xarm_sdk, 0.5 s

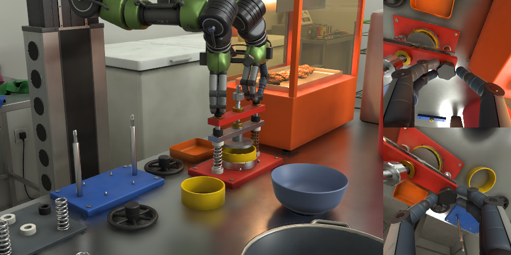R 570 -27 199, 0 0 -100, 60 -80 0, 31, tips 0 -25 145, 12 24 147, -12 23 146. L 568 143 197, 0 -1 -100, -12 99 0, 31, tips 0 25 144, 12 -22 146, -12 -24 147. Base. Camera 1282 -932 488, -63 72 -29, 75 66 0
right.set_servo_cartesian([569.6, -27.3, 198.7, 179.9, -0.2, 37.2])
right.set_gripper_position(212)
right.move_thumb(0.0, -25.3, 145.0)
right.move_index(11.5, 23.8, 146.8)
right.move_middle(-11.5, 22.5, 146.2)
left.set_servo_cartesian([567.9, 143.4, 197.0, -179.7, -0.1, -172.9])
left.set_gripper_position(206)
left.move_thumb(0.0, 24.6, 144.4)
left.move_index(11.5, -21.8, 146.1)
left.move_middle(-11.5, -24.3, 146.6)
base.move(0.0, 0.0, 0.0)

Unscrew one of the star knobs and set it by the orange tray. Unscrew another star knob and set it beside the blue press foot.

right.set_servo_cartesian([569.1, -28.1, 198.3, 179.9, 0.0, -33.5])
right.move_thumb(0.0, -24.3, 146.0)
right.move_index(11.5, 21.3, 146.8)
right.move_middle(-11.5, 21.4, 147.3)
left.set_servo_cartesian([567.3, 143.4, 197.3, -179.8, 0.0, -243.6])
left.set_gripper_position(216)
left.move_thumb(0.0, 25.2, 145.4)
left.move_index(11.5, -20.5, 147.0)
left.move_middle(-11.5, -22.3, 146.5)
base.move(0.1, 0.0, 0.0)
